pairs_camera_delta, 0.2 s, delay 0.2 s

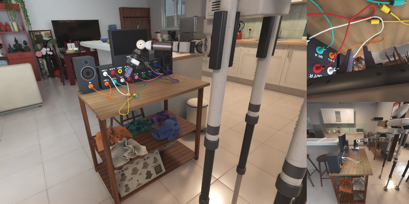R -182 -185 1189, -46 87 16, 37 35 -86, 26. Base. Camera 1209, -5 -92 -39

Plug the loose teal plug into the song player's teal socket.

position x=+25 y=+23 z=-17 rotation rx=-0.5 ry=-17.0 rz=-7.5
